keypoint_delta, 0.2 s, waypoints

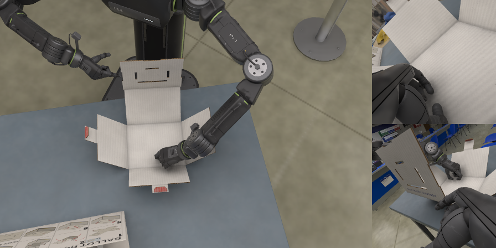R -174 1333 877, 75 46 48, 47 14 -87, 52, tips 12 -4 104, 12 83 105, 5 37 63, -8 33 55, -18 33 50. L 26 1491 595, -1 100 4, 100 1 9, 10, tips 15 -24 88, 15 -56 89, 6 -36 61, -8 -34 54, -18 -33 49. Base. Camera 1489, 5 90 44, 100 -6 0

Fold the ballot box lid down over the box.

R515489510486539484490517495t500500500i500500500m499500500r500500500l500500500 L501508500506501501497501501t499502502i500499502m500500500r500500499l500500500 B500500500
